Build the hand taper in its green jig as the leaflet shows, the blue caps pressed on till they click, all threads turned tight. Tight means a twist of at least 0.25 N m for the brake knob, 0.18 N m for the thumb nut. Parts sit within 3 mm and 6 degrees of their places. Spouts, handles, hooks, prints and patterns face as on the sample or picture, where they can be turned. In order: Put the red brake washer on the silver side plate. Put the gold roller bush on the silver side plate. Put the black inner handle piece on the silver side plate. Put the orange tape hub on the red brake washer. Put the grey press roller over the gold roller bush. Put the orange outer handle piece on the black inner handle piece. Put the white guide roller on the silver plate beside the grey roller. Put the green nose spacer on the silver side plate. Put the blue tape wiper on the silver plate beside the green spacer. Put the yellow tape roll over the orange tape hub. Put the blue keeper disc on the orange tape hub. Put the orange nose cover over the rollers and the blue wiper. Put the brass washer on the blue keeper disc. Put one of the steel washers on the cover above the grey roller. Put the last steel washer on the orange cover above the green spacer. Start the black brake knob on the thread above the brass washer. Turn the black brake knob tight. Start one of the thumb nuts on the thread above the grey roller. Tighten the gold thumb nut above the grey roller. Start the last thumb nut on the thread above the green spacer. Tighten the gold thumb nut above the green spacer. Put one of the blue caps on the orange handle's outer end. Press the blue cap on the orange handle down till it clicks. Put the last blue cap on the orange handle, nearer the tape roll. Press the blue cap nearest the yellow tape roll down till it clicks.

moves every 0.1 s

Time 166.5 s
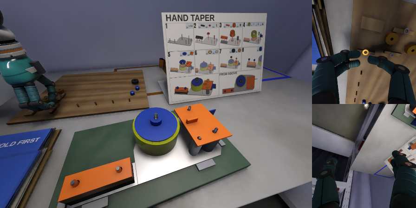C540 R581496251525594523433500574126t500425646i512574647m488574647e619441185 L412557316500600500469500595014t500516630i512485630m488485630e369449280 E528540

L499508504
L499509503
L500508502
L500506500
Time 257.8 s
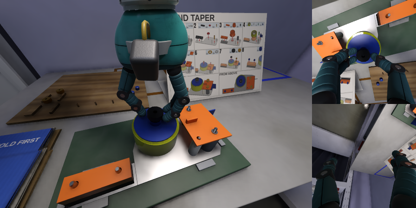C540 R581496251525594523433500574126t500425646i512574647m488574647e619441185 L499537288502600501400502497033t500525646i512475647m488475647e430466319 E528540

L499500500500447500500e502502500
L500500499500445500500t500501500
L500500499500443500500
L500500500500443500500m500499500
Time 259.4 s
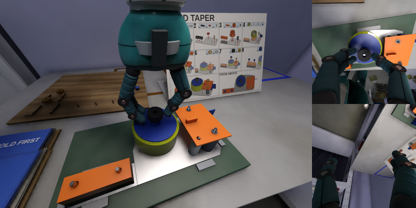C540 R581496251525594523433500574126t500425646i512574647m488574647e619441185 L499537288499600500598501522035t500527646i512474647m488474647e431476318 E528540

L500500501500443500500e497503499
L500500500500443500500
L500500500500444500500
L500501500499444500500
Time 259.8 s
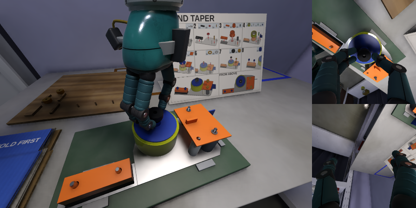C540 R581495251525594523433500574126t500425646i512574647m488574647e619441184 L499537288500600499548501588035t500527646i512474647m488474647e430478317 E528540

L500500501500444500500
L499500501500444500500
L499500500500444500500
L500500500500446499500
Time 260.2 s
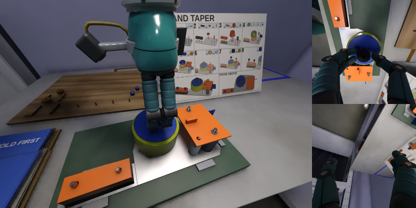C540 R581495251525594523433500574126t500425646i512574647m488574647e619441184 L499537288501600499467501594035t500527646i512474647m488474647e429481317 E528540

L500500500500456499500e499503500
L500500500500468500500
L500500500500482500500
hold
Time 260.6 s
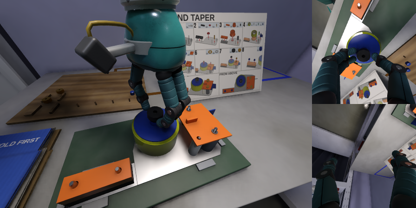C540 R581496251525594523433500574126t500425646i512574647m488574647e619441185 L499537288503600500426502567035t500527646i512474647m488474647e428483317 E528540

hold
hold
Lt500494500i500506500m500505500
hold
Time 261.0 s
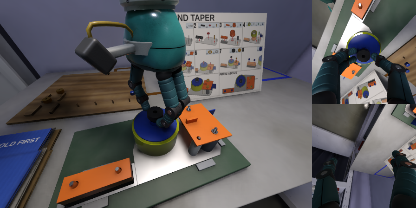C540 R581496251525594523433500574126t500425646i512574647m488574647e619441185 L499537288503600500426502567030t500524646i512477647m488476647e428483317 E528540

Lt500494500i500506500m500505500
Lt500500499i500506500m500505500
Li500501500m500505500
Lt500485495i500510496m500509497
Lt500472488i500519492m500517493
Lt500464481i500526488m500525488
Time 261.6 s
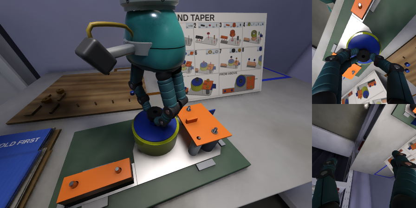C540 R581496251525594523433500574126t500425646i512574647m488574647e619441185 L498537288503600500426502567023t500521645i512481647m488481646e428483317 E528540

L500499500500506500500i500526488
L500499500500516500500t500466482
L500499499500529500500i500527488
L500499499500542501500
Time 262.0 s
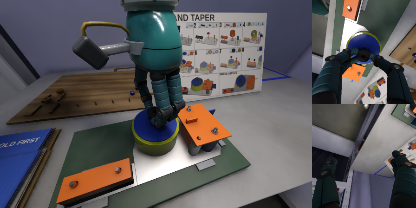C540 R581496251525594523433500574126t500425646i512574647m488574647e619441185 L499537288502600500450501587022t500520645i512481647m488481646e428482317 E528540

L500499499500551501500
L500499499500555500500
L499499499500557500500e502490501
L499499498501557500500
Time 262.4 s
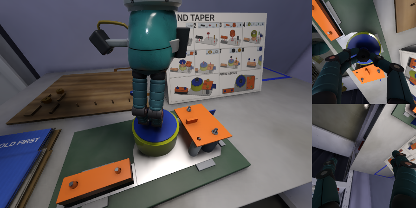C540 R581496251525594523433500574126t500425646i512574647m488574647e619441184 L499537288501600499530501595022t500521645i512481647m488481646e429480317 E528540

L499499498501556500500
L498499498500556501500
L498499498500557501500
L497499498500557500500
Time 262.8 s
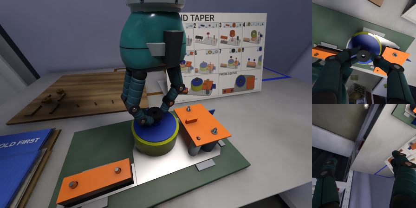C540 R581496251525594523433500574126t500425646i512574647m488574647e618441184 L499538288500600499591501542022t500521645i512481647m488481646e430477318 E528540

L497499498500557500500e501490501
L497499499501557500500
L496500499501557501500
L496500500501556501500
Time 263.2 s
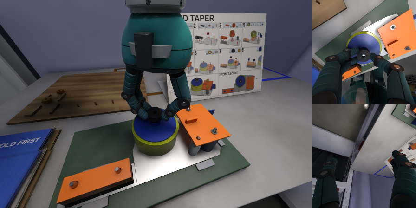C540 R581496251525594523433500574126t500425646i512574647m488574647e618441185 L499538288499600501591501460022t500521645i512481647m488482646e431474318 E528540

L496499500500556501500
L496499500500557501500
L497500501500557500500e499491501
L497500501500556500500
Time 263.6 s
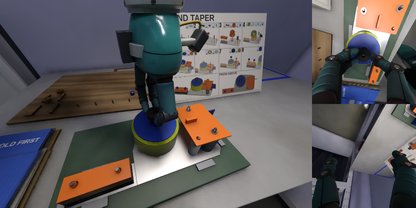C540 R581496251525594523433500574126t500425646i512574647m488574647e618441185 L499538288500600502540502408022t500521645i512481647m488482646e431472318 E528540

L497499501501556501500
L497499501501557501500
L498500501500557501500
L498499502500556500500
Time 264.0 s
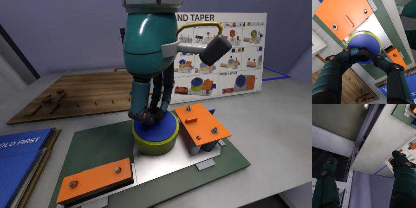C540 R581496251525594523433500574126t500425646i512574647m488574647e618441185 L498538288501600502449502414022t500521645i512481647m488482646e431469319 E528540

L498499502500556500500e497491500
L499500501501557500500
L499499501501556500500
L499499501500555500500
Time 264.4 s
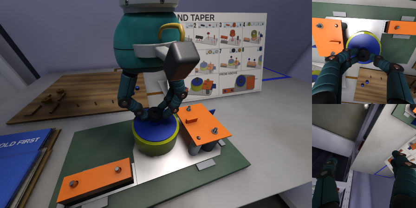C540 R581496251525594523433500574126t500425646i512574647m488574647e619441185 L498537288503600501402503479022t500520645i512480647m488481646e430467319 E528540

L499500500500549501500t500472487i500524490m500520492
L500499500501539500500t500473487i500523490m500519492
L500499500500526500500t500470486i500526489m500522491
L499499500500512500500t500467483i500528487m500524489
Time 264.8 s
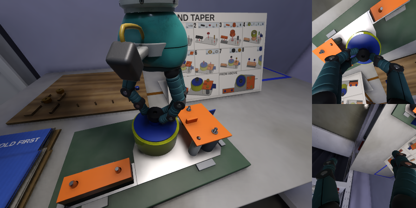C540 R581496251525594523433500574126t500425646i512574647m488574647e619441185 L499537288502600500404502529022t500520645i512480647m488481646e430466319 E528540

hold
Lt500468483
hold
Lt500483494i500515495m500513496
Lt500500501i500501500m500501500
L500500499500499500500t500501500i500499500m500499500
Lt500502500i500498500m500498500e501496500
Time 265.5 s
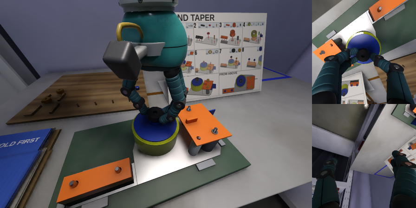C540 R581496251525594523433500574126t500425646i512574647m488574647e619441185 L498537288503600501404502529026t500522646i512478647m488479647e430466319 E528540

L500500500500494500500t500503499i500497499m500497499
L499500500500484500500
L499500500500471500500i500498500m500497500
L499500500500458500500m500499500
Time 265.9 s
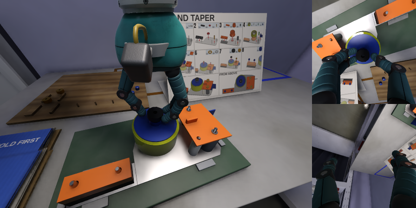C540 R581496251525594523433500574126t500425646i512574647m488574647e619441185 L498537288502600501400502505032t500525645i512476646m488476646e430465319 E528540

L500500499500450500500
L500500499500445500500
L500500500500443500500
L500500500499443500500t500501500i500499500m500499500
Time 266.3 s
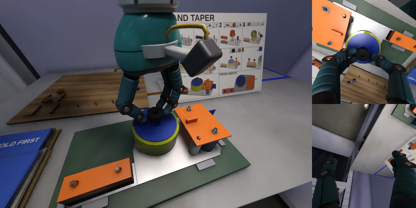C540 R581496251525594523433500574126t500425646i512574647m488574647e619441185 L498538288501600502426503433032t500525645i512475647m488476646e430468319 E528540

L500500500500444500500
L500500499500444500500e502503500
L500500499500443499500
L500500500500443500500
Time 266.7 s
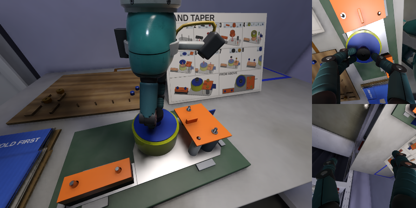C540 R581496251525594523433500574126t500425646i512574647m488574647e619441185 L498537288500600502501502400034t500526645i512474647m488475646e431470318 E528540

L500500499500443500500t500501501
L501500500500443500500
L501500500500444500500
L501500500500444500500
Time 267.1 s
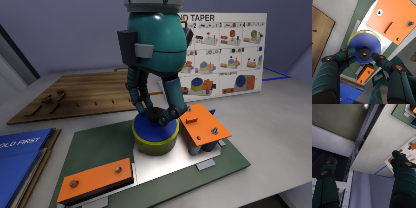C540 R581496251525594523433500574126t500425646i512574647m488574647e619441185 L498538288499600501576502435035t500527646i512474647m488475646e431474318 E528540

L501500500500443500500e499503500
L501500501500443499500
L501500501500443500500
L500500501499443500500
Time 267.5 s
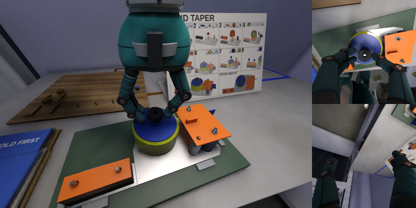C540 R581496251525594523433500574126t500425646i512574647m488574647e619441185 L499538288499600500599501514035t500527646i512474647m488475646e431476318 E528540

L501500501500444500500
L500500501500444500500
L500500500500444500500
L499500501500444500500
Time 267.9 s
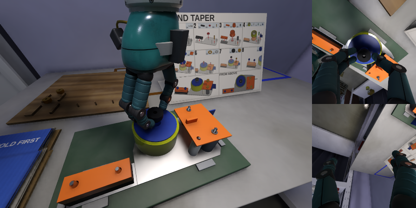C540 R581496251525594523433500574126t500425646i512574647m488574647e619441185 L499538288500600499564501577035t500527646i512474647m488475646e430479317 E528540

L500500501500450500500
L500500501500461500500e498501500
L500500500500475500500
L500500500500489500500
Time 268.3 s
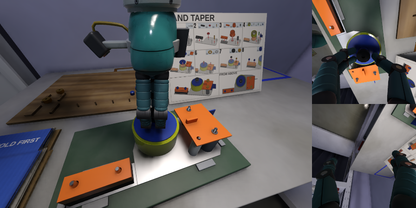C540 R581496251525594523433500574126t500425646i512574647m488574647e619441185 L499538289501600499500501600035t500527646i512474647m488475646e429480317 E528540

hold
L500500500
hold
Lt500494500i500506500m500504501
hold
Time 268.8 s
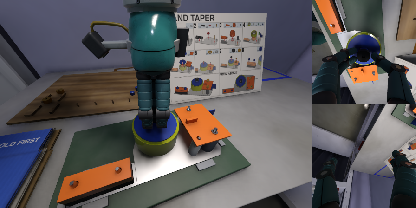C540 R581496251525594523433500574126t500425646i512574647m488574647e619441185 L499538288501600499498501600033t500526646i512475647m488475646e429480317 E528540

Lt500494499i500506499m500505500
Lt500499500i500506500m500506500
Li500505500m500501500
Lt500493498i500504499m500506498
Lt500479491i500513494m500515494
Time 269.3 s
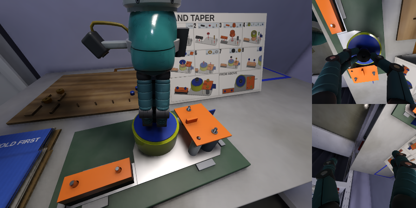C540 R581496251525594523433500574126t500425646i512574647m488574647e619441185 L499537288501600499498501600025t500523646i512481647m488479647e429480317 E528540

Lt500468484i500522490m500524490
Lt500466481i500525488m500527488
hold
L500499500500505500500t500467482
L500499500500514500500m500528488
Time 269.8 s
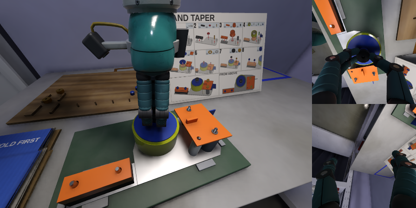C540 R581496251525594523433500574126t500425646i512574647m488574647e619441185 L499538289501600499501501600021t500519645i512482646m488479647e429480317 E528540

L500499500500526500500
L500499500500538500500
L500499499501546500500
L500499499501549500500
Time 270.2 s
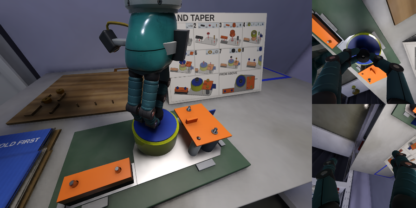C540 R581496251525594523433500574126t500425646i512574647m488574647e619441185 L499538289500600499550501587021t500520645i512482646m488480647e429479317 E528540

L500499499500550500500
L499499499500550500500e502491501
L499499499500545500500
L498499499500535500500
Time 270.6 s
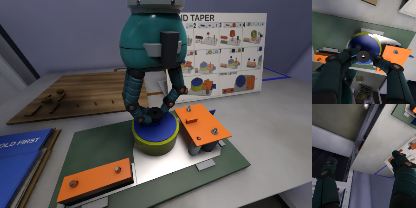C540 R581496251525594523433500574126t500425646i512574647m488574647e618441184 L499538289500600499591501541021t500520645i512482646m488480646e430476318 E528540

L498499499500523500500
L498499499501512500500
hold
hold
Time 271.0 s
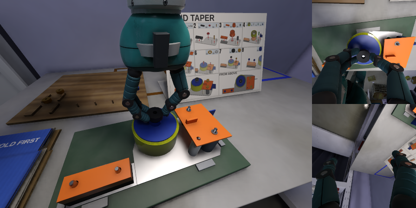C540 R581496251525594523433500574126t500425646i512574647m488574647e618441185 L499538289499600500599501515022t500520645i512482646m488480646e431476318 E528540

Lt500474488i500519492m500520492
Lt500491497i500507498m500507498
Lt500501500i500499500m500499500
Lt500501500i500498500m500498500
L499500500t500502500i500497500m500496500
Lt500502499i500495500m500495500
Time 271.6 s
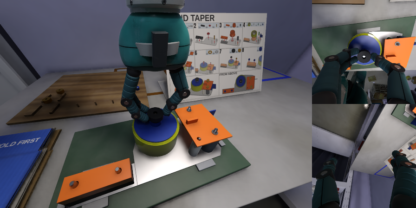C540 R581496251525594523433500574126t500425646i512574647m488574647e619441185 L499538289499600500599501514027t500524646i512480646m488478647e430476318 E528540

Lt500505499i500493500m500495500
Lt500505500
hold
Lt500500501
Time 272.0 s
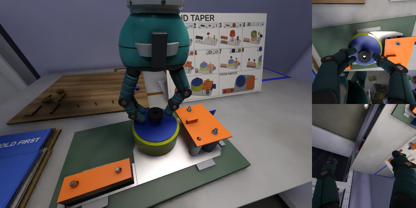C540 R581496251525594523433500574126t500425646i512574647m488574647e619441185 L499538289499600500599501513037t500529645i512474646m488474647e430476318 E528540

L500499500t500499500
L500496500
L500493500
L500488500
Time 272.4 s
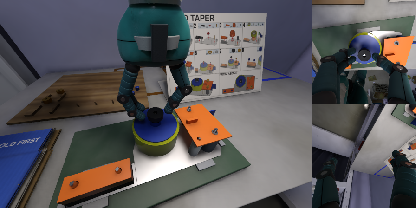C540 R581496251525594523433500574126t500425646i512574647m488574647e619441185 L499536289499600500599501513037t500528645i512473646m488473647e430475318 E528540

L500484500
L499485500
L499490500
hold
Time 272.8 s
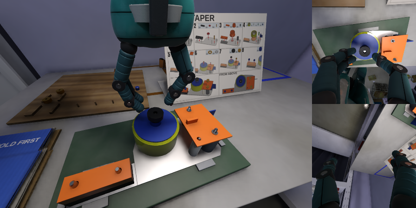C540 R581496251525594523433500574126t500425646i512574647m488574647e619441185 L499530288499600500599500513037t500528645i512473646m488473647e430471318 E528540

hold
hold
B496501500
B484502500
L499499499 B468504500
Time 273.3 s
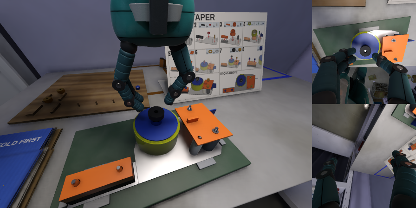C540 R580498256525594522433500574126t500425646i512574647m488574647e617443188 L497532292499600500599501514037t500528645i512473646m488473647e428473320 E528540

L498498496500500499500 B455506500
B449507500
B451507500
B460506500
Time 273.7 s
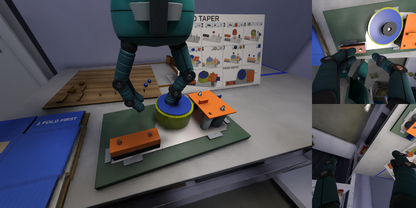C540 R584491249526594523433500574126t500425646i512574647m488574647e621437181 L502526286500600500599500513037t500528645i512473646m488473647e432467315 E528540

B475504500
hold
hold
hold
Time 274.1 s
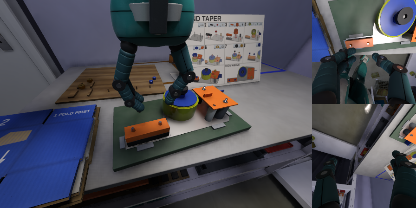C539 R584496253526594523433500574126t500425646i512574647m488574647e622441187 L501530290500600500599500513037t500528645i512473646m488473647e433471320 E528540

hold
hold
L499499499
hold
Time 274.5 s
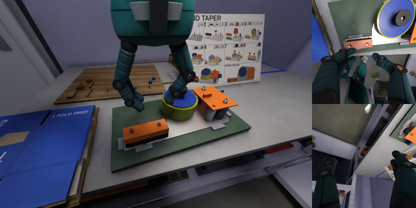C540 R582494255526594523433500574126t500425646i512574647m488574647e619439189 L499528292500600500599500513037t500528645i512473646m488473647e430470322 E528540

hold
hold
hold
L496500503500498500500t500496500i500504500m500504500
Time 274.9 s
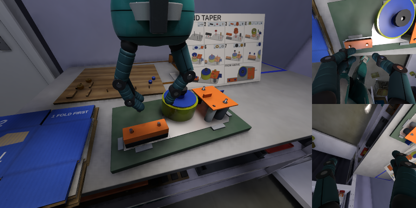C540 R582494255525594523433500574126t500425646i512574647m488574647e619439189 L499528292500600500599500514037t500528645i512473646m488473647e430469322 E528540

L491500507500496500500t500497499i500502500m500503499
L483502513500494500500t500498500i500502500m500503500
L475505519500491500500t500497500i500502500m500502500
L466508525500487500500t500493499i500505499m500506499
